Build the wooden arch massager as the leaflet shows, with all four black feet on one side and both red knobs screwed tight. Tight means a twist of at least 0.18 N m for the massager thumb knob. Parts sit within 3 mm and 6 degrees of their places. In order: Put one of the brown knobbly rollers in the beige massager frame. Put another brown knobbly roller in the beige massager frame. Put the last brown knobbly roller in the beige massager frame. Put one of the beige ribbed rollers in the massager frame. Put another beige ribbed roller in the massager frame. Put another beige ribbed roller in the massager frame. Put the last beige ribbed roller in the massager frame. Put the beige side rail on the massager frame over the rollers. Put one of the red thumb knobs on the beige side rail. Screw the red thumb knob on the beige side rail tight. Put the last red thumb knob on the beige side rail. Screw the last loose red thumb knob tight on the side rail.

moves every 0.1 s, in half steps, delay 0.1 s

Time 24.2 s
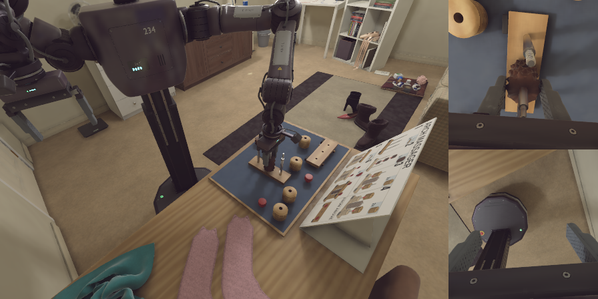C543 R402567349500600501410500457110e334489382 L534647388500600500431500428043e549539450

L498498501500500500519
hold
hold
hold
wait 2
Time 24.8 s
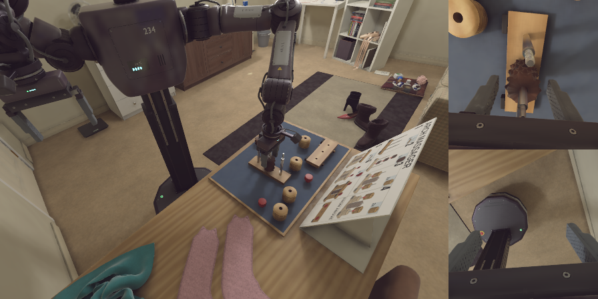C543 R402567349500600501410500457110e334489382 L534647388500600500431500428062e549539450

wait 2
L499468502
L499436502
L499416504
L496410513
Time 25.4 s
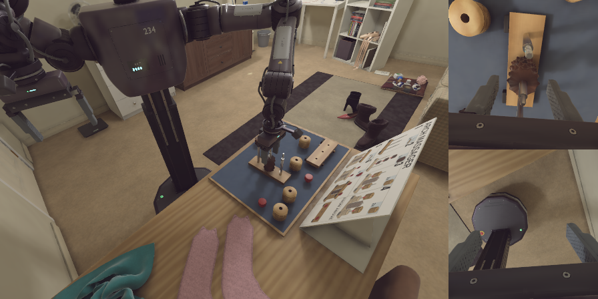C543 R402567349500600501410500457110e334489382 L534640388500600500431500428062e550537453

L495424540
L493450569
L490486587
L490512595
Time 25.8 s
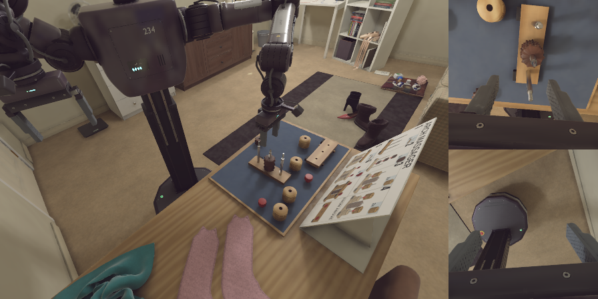C543 R401567349500600501410500457110e334489382 L533625397500600500431500428062e551533465

L489526597
L490530595
L490540589
R498500501 L491552578
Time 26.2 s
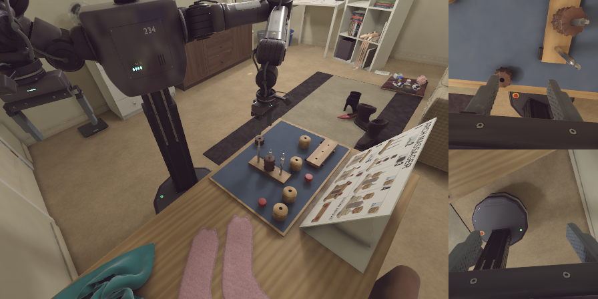C543 R402567349500600501410500457110e334489382 L531630420500600500431500428062e548540490

L492568558
L496578536
L499568518
L498548506
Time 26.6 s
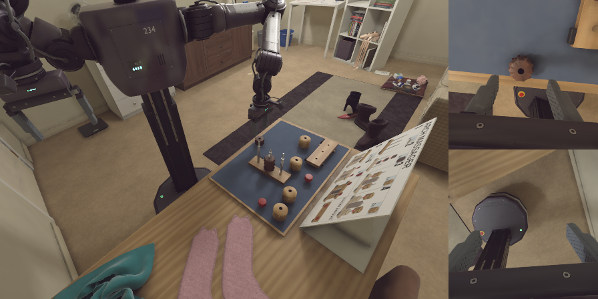C543 R402567349500600500410500457110e334488382 L530646431500600500431500428062e546542494

L498522501
hold
L498498501
hold
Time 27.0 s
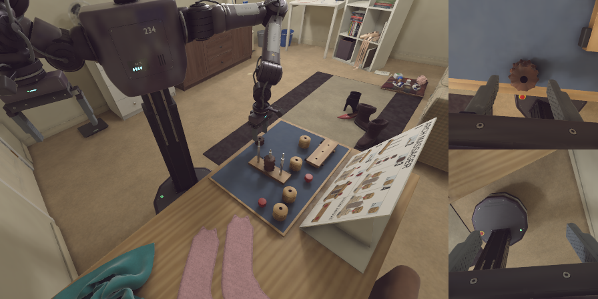C543 R402567349500600501410500457110e334488382 L530650431500600500431500428062e547543492

L498502499
L498516499
L498530499
L498532501
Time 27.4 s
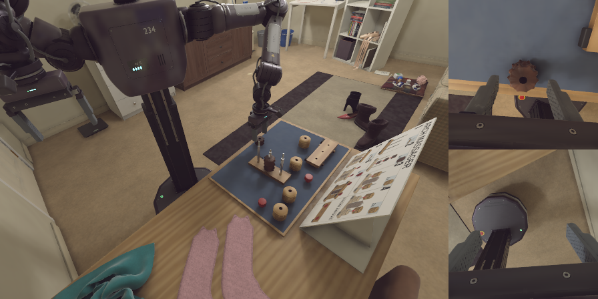C543 R402567349500600500410500457110e334488382 L530652431500600500431500428062e547543491

L499528502
hold
L498502501
hold
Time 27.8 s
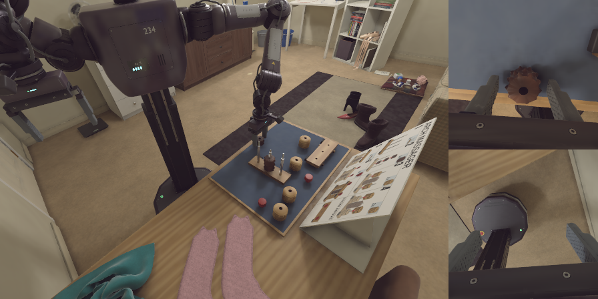C543 R402567349500600501410500457110e334488382 L530658431500600500431500428062e548544488

hold
L498500501500500500460
L499500502500500500460
L499498502500500500460
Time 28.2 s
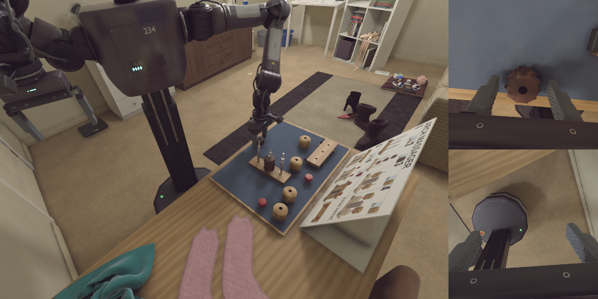C543 R402567349500600501410500457110e334488382 L530658431500600500431500428062e548544488

hold
L498498499500500500460
L498498499501500498490
L498498501501500498490
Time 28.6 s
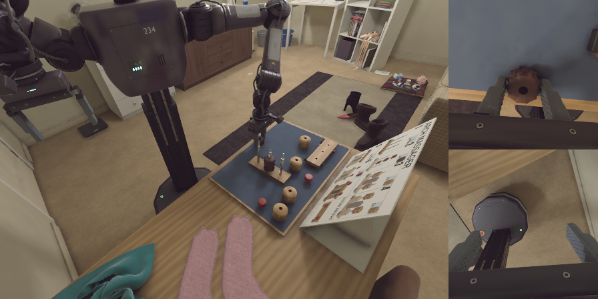C543 R402567349500600500410500457110e334488382 L530658431500600500431500428043e548544488

L498498501500500500490
hold
hold
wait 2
L499470502
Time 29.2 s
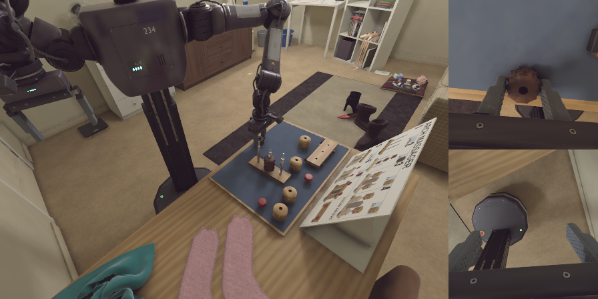C543 R402567349500600501410500457110e334488382 L530658431500600500431500428043e548544487

L498440499
L499422489
L501416475500500500500
L505422454
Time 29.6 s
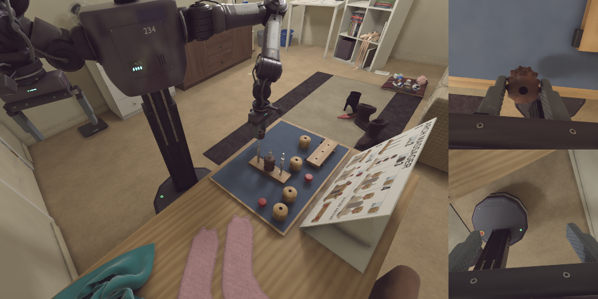C543 R402567349500600500410500457110e334488382 L530643428500600499431500428043e547542493

L506434435
L506446421
L505454414
L507458415
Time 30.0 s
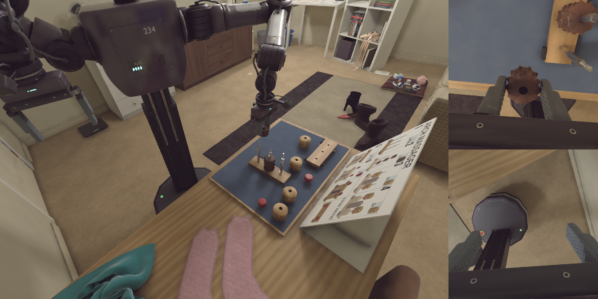C543 R402567349500600501410500457110e334488382 L531631414500600500431500428043e550540483

L505462416
L505468414e500470411
L506480419e495458415
L505502443e491464435
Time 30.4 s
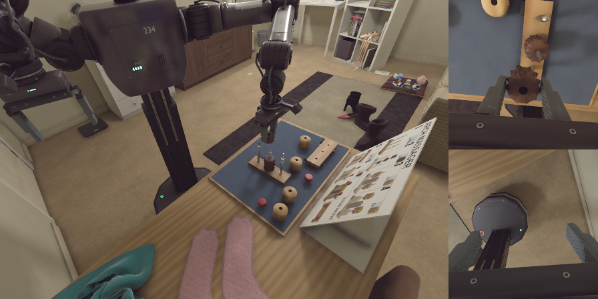C543 R402567349500600500410500456110e334488382 L533624395500600500431500428043e551535465

L502518471
L500514492
L499506502
hold
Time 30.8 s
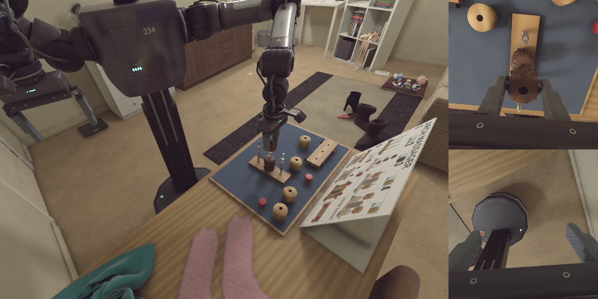C543 R402567349500600501410500457110e334489382 L533627388500600500431500428043e550531455

hold
L499516502
L499530502
L499524502
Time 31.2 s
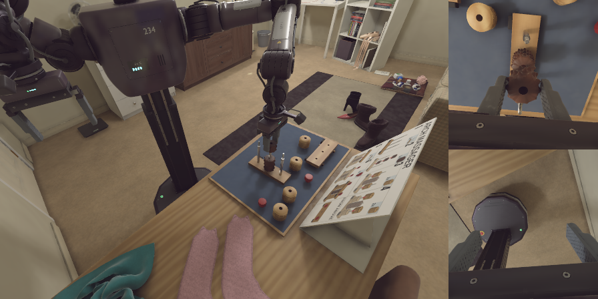C543 R402567349500600501410500457110e334489382 L534630388500600500431500428043e550533455

L498512501
L498508501
L499506502
L499502502
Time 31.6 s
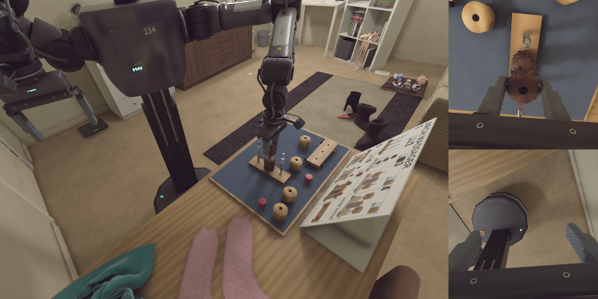C543 R402567349500600500410500457110e334489382 L534633388500600500431500428043e550534454

hold
hold
L498514501
L498528501
L499530502
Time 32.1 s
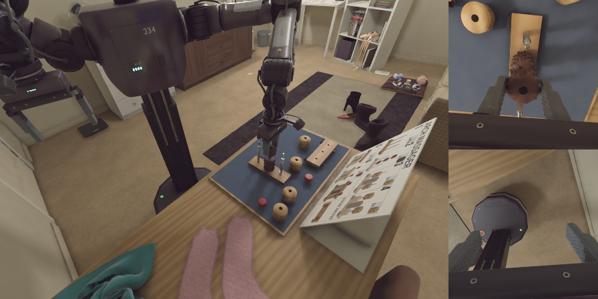C543 R402567349500600501410500457110e334489382 L534635389500600500431500428043e550535453

L499522502
hold
hold
hold
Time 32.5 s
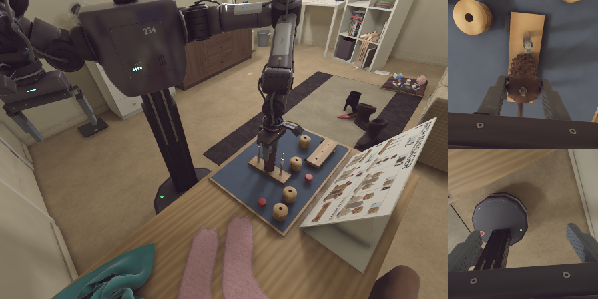C543 R402567349500600501410500457110e334489382 L534640388500600500431500428043e550536452

L499498502500500500519
hold
hold
L498500501
hold
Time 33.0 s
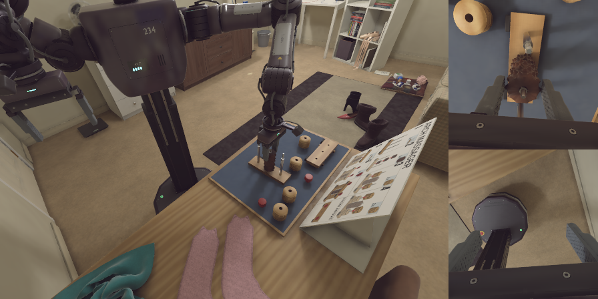C543 R402567349500600501410500457110e334489382 L534640388500600500431500428061e550536452

hold
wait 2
L503470503
L512440503500496500500
L532430503500488500500
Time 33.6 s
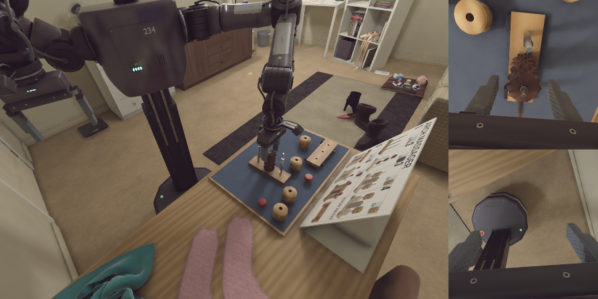C543 R402567349500600501410500457110e334489382 L534637389500600500431500428062e550535453

L557438505500480500500
L579460508500472500500e501484519
L589488508500470500500
L581524506501472498500
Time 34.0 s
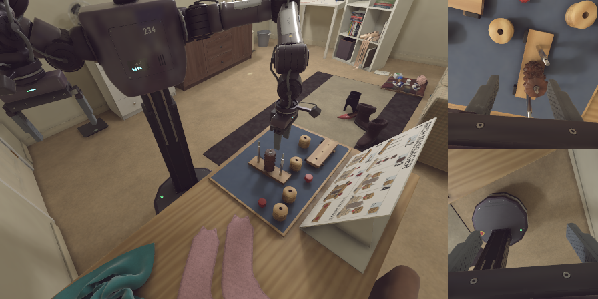C543 R402567349500600500410500457110e334489382 L548625390500600500444500417062e550532460

L565554506501478498500
L538576504500486500500
L513584504
L501570502
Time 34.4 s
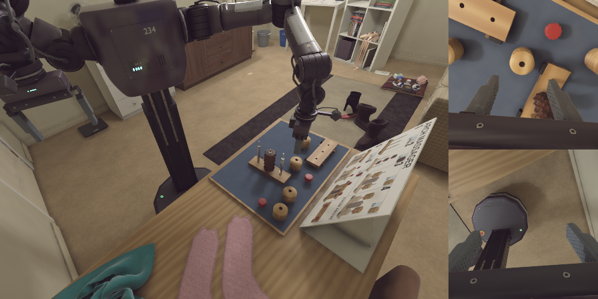C543 R402567349500600500410500457110e334489382 L561638390499600500457500410062e550537456

L498546501
L496522501
hold
L498498501
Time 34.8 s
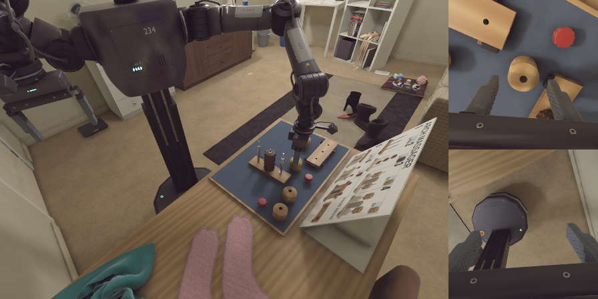C543 R402567349500600500410500457110e333489382 L561647390500600500457500410062e550540454

hold
L498500501
L498514501
L499526502
L499528502
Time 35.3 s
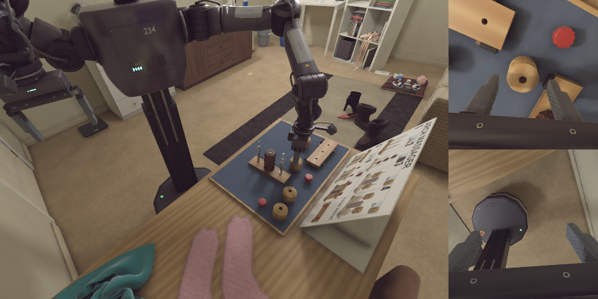C543 R402567349500600500410500457110e334489382 L561649391500600500457500410062e550541453

L498524501
L498512501
hold
hold
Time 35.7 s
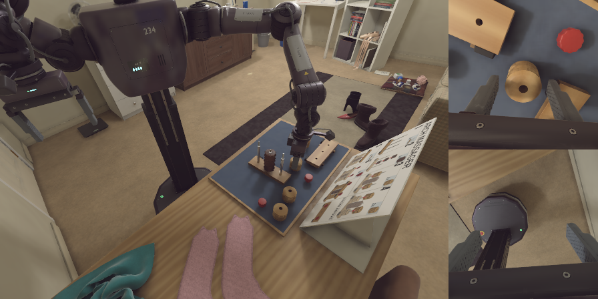C543 R402567349500600501410500457110e334489382 L561653391500600500457500410062e550543452

hold
hold
L499498502501500498460
L499498502501500498460
L498498501500500500460
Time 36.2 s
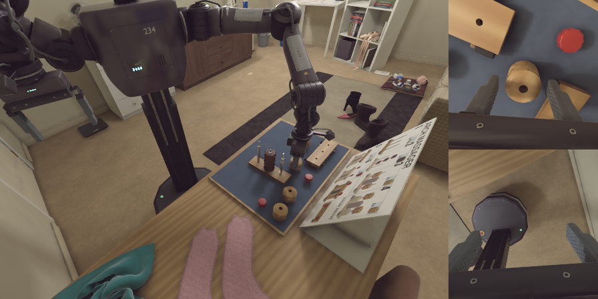C543 R402567349500600501410500457110e334489382 L561653391500600500457500410062e550543452

hold
L498498501500500500460
L498498501500500500460
L498498501500500500490
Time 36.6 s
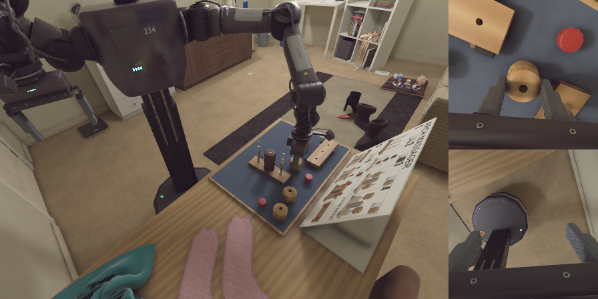C543 R402567349500600501410500457110e334489382 L561653391500600500457500410043e550543452

L499498502500500500490
L499498502500500500490
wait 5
L498464501e501480502
L496428501
L486406504500502500500
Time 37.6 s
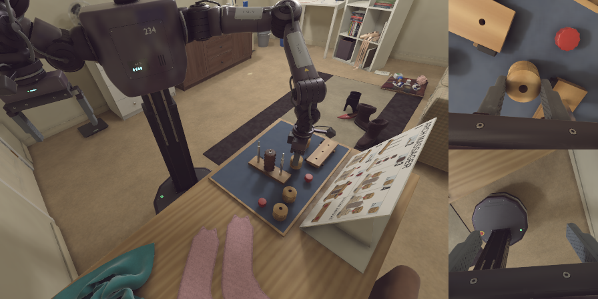C543 R402567349500600501410500457110e334489382 L561648390500600500456500410043e550541453

L471400508500506500500
L447408510500512500500
L427424515502518501500
L414438519502522501500
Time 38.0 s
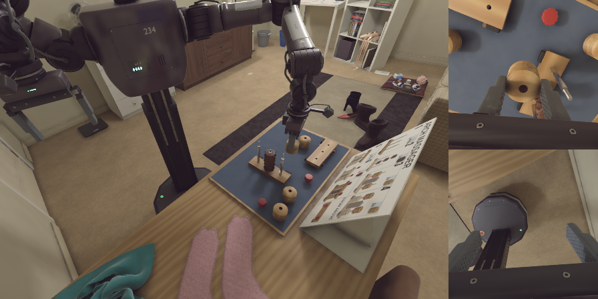C543 R402567349500600501410500457110e333489382 L552628392500600499451500413043e551534461

L405446519500524500500e499482512
L401454520500524500500e496472499
L405466521502524501500e496472491
L427494515502518501500e498482485
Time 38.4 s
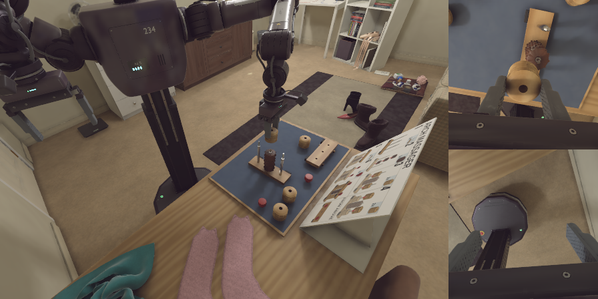C543 R402567349500600501410500457110e334488382 L530617397501600499434500425043e550528465

L456518510501510502500
L480518505499504502500
hold
hold
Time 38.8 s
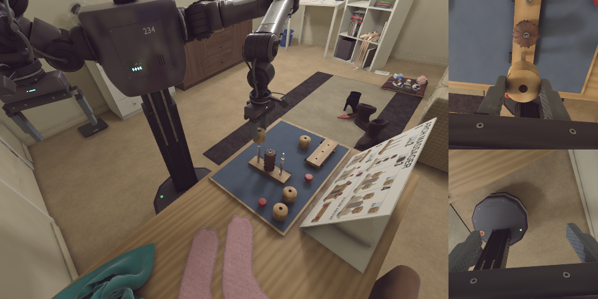C543 R402567349500600501410500457110e334488382 L524619398500600500431500428043e550528463

hold
L498510501
L500524500
L500532500
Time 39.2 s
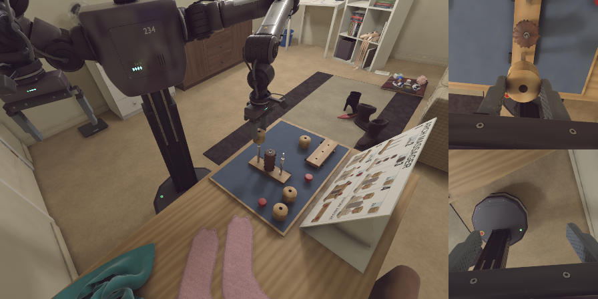C543 R402567349500600500410500457110e334489382 L524621398500600500431500428043e550528463

L500530500
L499520502
L499510504
L497508503
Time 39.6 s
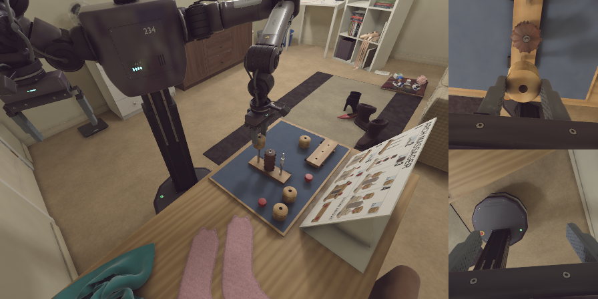C543 R402567349500600501410500457110e334489382 L524627398500600500431500428043e550531461

L498508501
hold
hold
hold
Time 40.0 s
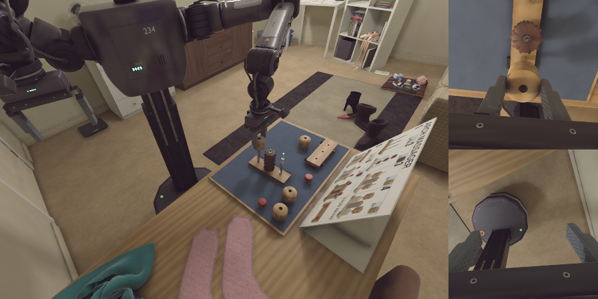C543 R402567349500600501410500457110e334489382 L524628398500600500431500428043e550531461

hold
L499526502
L499556502
L499572502
L498572499
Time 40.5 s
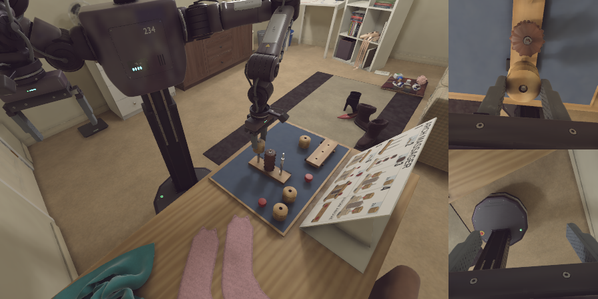C543 R402567349500600500410500457110e334489382 L524635398500600500431500428043e551533459

L498562501e499534481
L499548504
L499526504
hold
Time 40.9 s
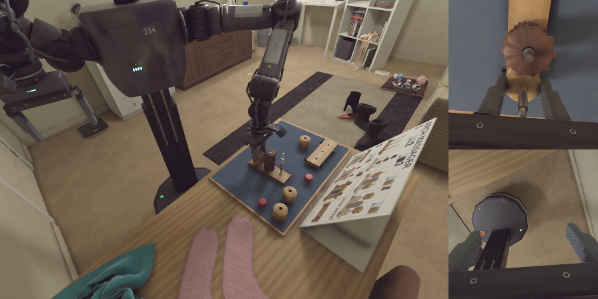C543 R402567349500600501410500457110e334489382 L524649398500600500431500428043e550540455

hold
hold
L499498502500500500519
hold
hold
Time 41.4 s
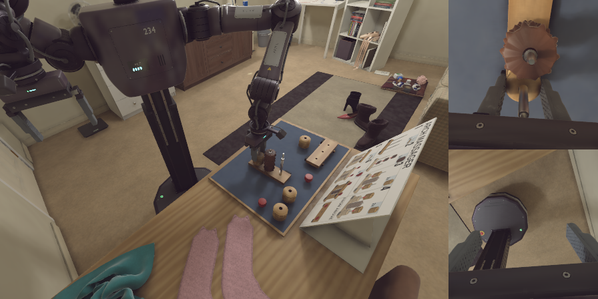C543 R402567349500600501410500457110e334489382 L524650398500600500431500428043e550540455

hold
hold
hold
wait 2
L498468499
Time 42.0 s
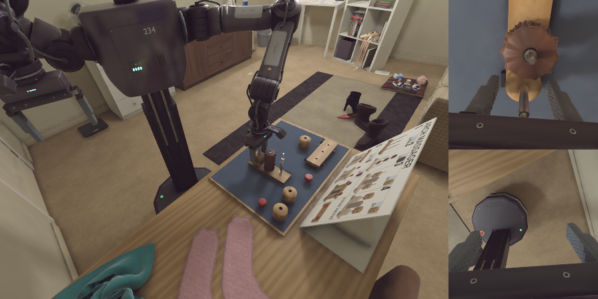C543 R402567349500600501410500457110e334489382 L524650398500600500431500428062e550540455

L500434500
L502412492
L509408482
L523426455
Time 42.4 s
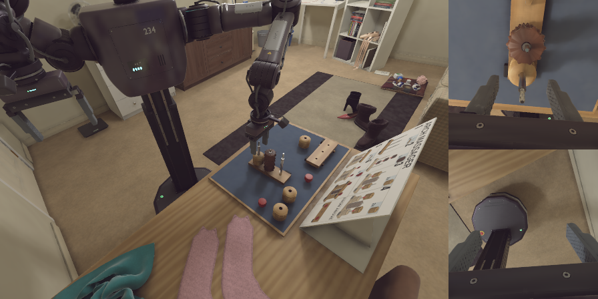C543 R402567349500600501410500457110e334489382 L525635396500600499431500428062e551536458

L535452429e488472445
L541476412
L544492409
L544498410
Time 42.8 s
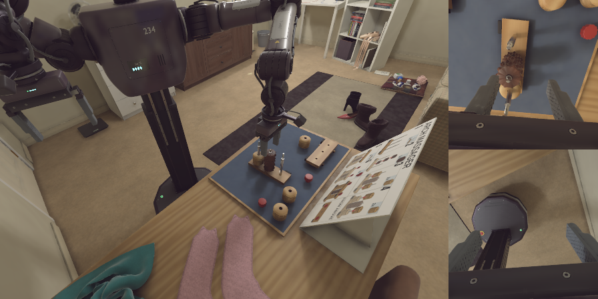C543 R402567349500600501410500457110e334489382 L534626377500600500431500428062e548531445

L545500413
L543514414
L538534423
L527564447
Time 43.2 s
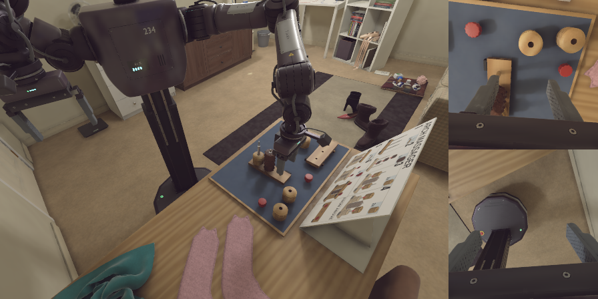C543 R402567349500600500410500457110e333489382 L544630359500600500431500428062e540534428

L516584471
L507574491
L501552502
L500528506
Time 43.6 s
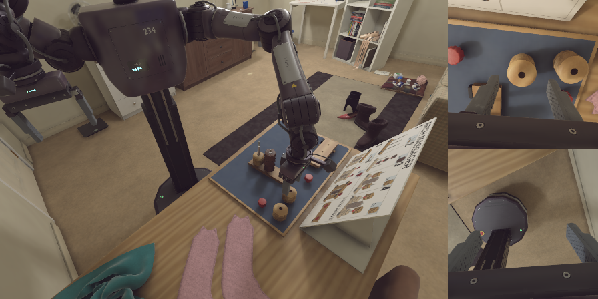C543 R402567349500600501410500457110e333489382 L546644354500600500431500428062e536541422

hold
hold
hold
L499514502
L499530502
